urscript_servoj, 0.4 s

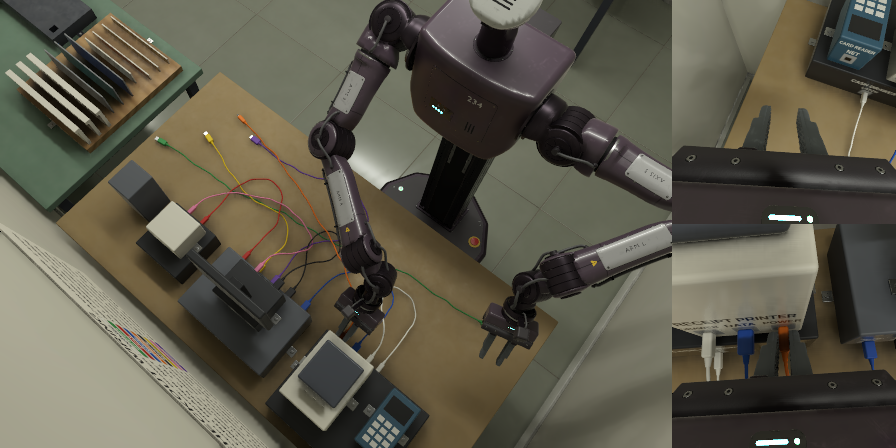R joints 57 0 -71 62 -38 -63 -76, 638 91 121, 63 -1 -77, 0 -100 1, 11. L joints 16 99 -32 129 -42 -32 -50, 471 392 221, 63 16 -76, 25 -97 1, 29. Torso joints 847. Base. Camera 807 232 1475, -27 -24 -93, -64 77 -1
servoj([0.9899, -0.0084, -1.2370, 1.0754, -0.6582, -1.1043, -1.3214]) # right
rq_move(230) # right
servoj([0.2777, 1.7234, -0.5669, 2.2490, -0.7262, -0.5654, -0.8794]) # left
rq_move(188) # left
set_torso([0.847])
set_base([0.000, 0.000, 0.0000])

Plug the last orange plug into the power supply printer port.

servoj([0.9860, 0.0003, -1.2344, 1.0974, -0.6617, -1.1128, -1.3145]) # right
rq_move(202) # right
servoj([0.2778, 1.7243, -0.5671, 2.2502, -0.7260, -0.5657, -0.8785]) # left
set_base([0.000, 0.000, -0.0002])
